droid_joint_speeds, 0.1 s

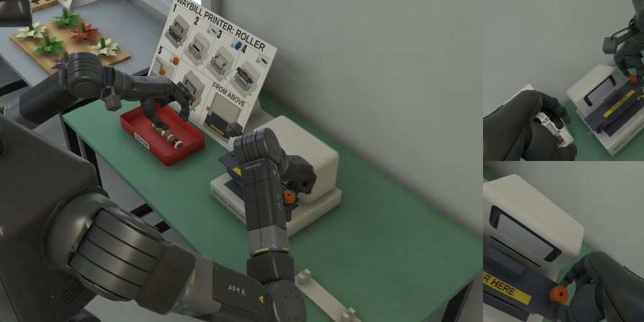R joints 34 24 -34 104 10 -94 52, 514 -184 124, 0 1 -100, 95 -31 0, 11, tips 16 29 124, 15 65 125, 7 45 63, -10 42 56, -22 42 52. L joints 35 35 -34 125 37 -72 27, 462 88 242, 25 -24 -94, -83 44 -34, 30, tips 14 -24 124, 24 -69 125, 6 -69 125, -10 -40 66, -22 -39 60. Torso joints 363. Base. Camera -304 -647 1052, 61 44 -66, 58 -81 -1

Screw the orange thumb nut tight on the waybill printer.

[0.07, -0.28, -0.01, -0.22, -0.44, -0.43, 0.55, 1.00, -0.009, -0.076, 0.020, -0.010, 0.080, 0.020, 0.000, 0.000, 0.000, 0.000, 0.000, 0.000, 0.000, 0.000, 0.000, 0.00, 0.00, 0.00, 0.00, 0.00, 0.00, 0.00, 0.69, 0.000, 0.000, 0.000, 0.000, 0.000, 0.000, 0.000, 0.000, 0.000, 0.000, 0.000, 0.000, 0.000, 0.000, 0.000, 0.000, 0.000, 0.000, 0.00]
